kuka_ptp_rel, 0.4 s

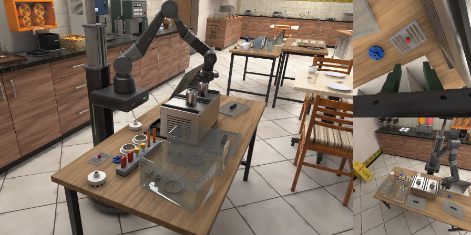R joints -29 47 80 9 60 -132, 524 214 161, -16 6 -99, -40 -92 1, 38. Torso joints 455. Base. Camera 1065 -1348 714, -38 83 -42, 90 43 4

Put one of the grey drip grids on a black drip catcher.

PTP_REL {A1 -0.56, A2 10.15, A3 -0.98, A4 0.72, A5 -8.63, A6 -4.46}
